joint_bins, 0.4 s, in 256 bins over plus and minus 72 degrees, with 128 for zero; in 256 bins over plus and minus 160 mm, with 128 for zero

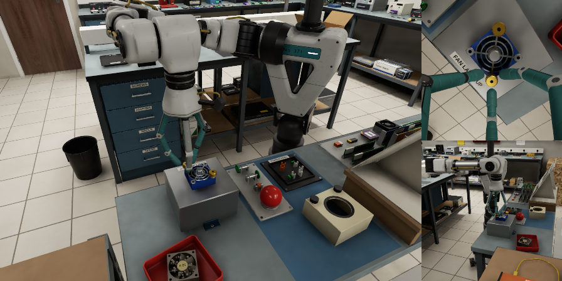R joints 113 41 -97 96 -77 93 -111, 531 -128 127, 0 0 -100, 97 -25 0, 25, tips 0 -19 200, 16 9 200, -16 9 199. Torso joints 274. Camera 924 178 531, -71 -42 -56, -51 86 0

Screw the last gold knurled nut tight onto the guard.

126 128 131 128 127 129 58 21 128 133 128 124 126 128 131 126 128 128
